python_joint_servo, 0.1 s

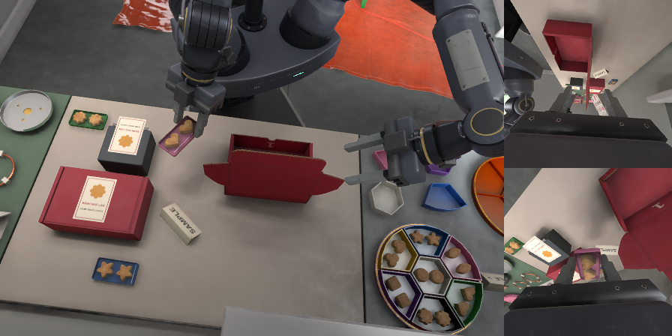R joints -91 36 -113 131 2 38 38, 318 -323 192, 18 -32 -93, 88 48 1, 47. L joints -15 62 9 39 18 94 83, 557 -73 253, -36 -61 -71, 86 -51 0, 60. Torso joints 384. Base. Camera 710 -401 811, -36 24 -90, 42 91 7
right.servo_j([-1.580, 0.630, -1.976, 2.295, 0.041, 0.663, 0.666])
right.gripper.move(0.047)
left.servo_j([-0.263, 1.075, 0.153, 0.675, 0.317, 1.634, 1.445])
left.gripper.move(0.060)
torso.move(0.384)
base.move(0.000, 0.000, 0.000)

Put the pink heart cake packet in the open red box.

right.servo_j([-1.811, 0.683, -2.026, 2.384, 0.069, 0.692, 0.620])
right.gripper.move(0.045)
left.servo_j([-0.263, 1.075, 0.153, 0.675, 0.316, 1.632, 1.444])
